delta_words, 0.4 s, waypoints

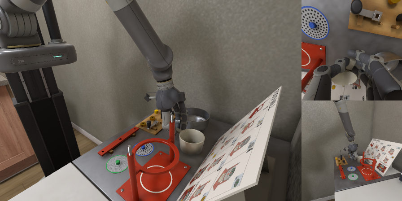R 82 368 546, 20 98 -6, 50 -5 87, 16, tips 0 -18 175, 30 -4 171, 0 21 179, -30 11 178. Base. Camera 426, -2 41 91, 100 5 0

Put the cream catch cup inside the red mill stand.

R left 1 up 14 away 1 tipaway 0 close 14t500526487i500500500m500479492r500485493 B500500500
